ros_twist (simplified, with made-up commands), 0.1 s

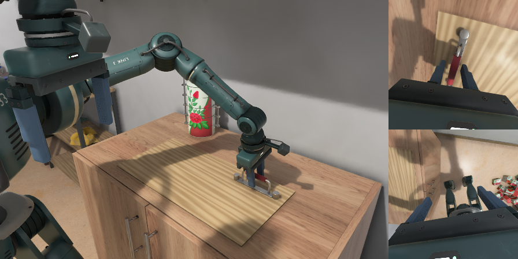R 352 17 384, 0 0 -100, 0 -100 0, 110. L 516 484 42, 7 19 -98, -33 -92 -21, 38. Base. Camera 656 -242 553, -38 82 -43, 91 41 -3

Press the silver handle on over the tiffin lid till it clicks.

right_twist: {linear: {x: 0.000, y: 0.000, z: 0.000}, angular: {x: 0.00, y: 0.00, z: 0.00}}
right_gripper: {position: 0.110}
left_twist: {linear: {x: 0.000, y: 0.000, z: 0.000}, angular: {x: 0.00, y: 0.00, z: 0.00}}
left_gripper: {position: 0.000}
cmd_vel: {linear: {x: 0.000, y: 0.000}, angular: {z: 0.00}}
